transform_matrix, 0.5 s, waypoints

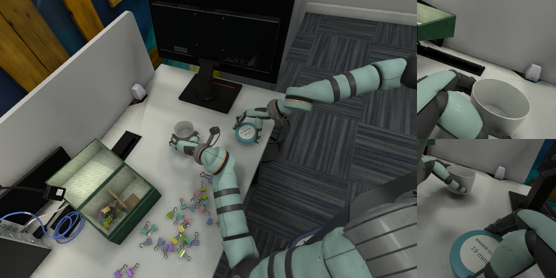R 515 255 35, -19 45 -87, 87 49 7, 72, tips 13 -7 104, 17 82 106, 3 73 106. L 585 448 40, 87 -17 -46, -21 -98 -3, 60, tips 12 -4 105, 17 -77 106, 4 -76 106. Camera 111 457 676, 55 -10 -83, -33 -94 -11
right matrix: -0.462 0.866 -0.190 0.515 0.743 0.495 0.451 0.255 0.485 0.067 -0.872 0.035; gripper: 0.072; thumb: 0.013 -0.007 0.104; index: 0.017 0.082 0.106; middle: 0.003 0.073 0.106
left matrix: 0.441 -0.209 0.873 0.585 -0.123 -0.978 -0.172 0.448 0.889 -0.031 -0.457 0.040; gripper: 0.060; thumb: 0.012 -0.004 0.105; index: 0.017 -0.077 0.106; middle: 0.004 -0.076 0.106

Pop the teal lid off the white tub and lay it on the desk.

right matrix: -0.461 0.867 -0.190 0.514 0.742 0.493 0.454 0.256 0.487 0.069 -0.870 0.009; gripper: 0.060; thumb: 0.013 -0.006 0.104; index: 0.017 0.081 0.107; middle: 0.004 0.073 0.106
left matrix: 0.455 -0.122 0.882 0.592 -0.098 -0.991 -0.086 0.474 0.885 -0.048 -0.463 0.018; gripper: 0.046; thumb: 0.013 -0.005 0.104; index: 0.018 -0.076 0.106; middle: 0.003 -0.076 0.105
